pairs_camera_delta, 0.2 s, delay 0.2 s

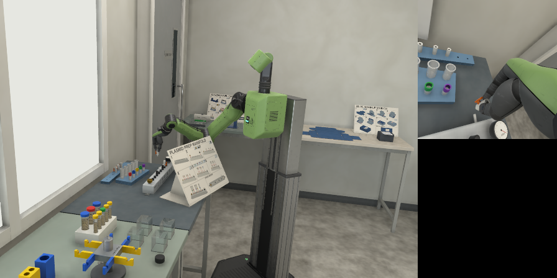R -314 64 2261, -6 96 26, -69 -22 69, 1, tips 15 35 124, 16 57 125, 6 45 63, -10 43 56. Base. Camera 803, 6 -97 -25

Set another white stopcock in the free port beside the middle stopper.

position x=+17 y=+18 z=-49 rotation rx=+1.0 ry=-16.2 rz=-4.7 grip=-1 thumb thumb_x=+3 thumb_y=+11 thumb_z=-3 index index_x=+2 index_y=-11 index_z=-4 middle middle_x=+0 middle_y=+0 middle_z=+0 ring ring_x=+0 ring_y=+0 ring_z=+0 | base forward=+0 left=+0 turn_left=+0.0
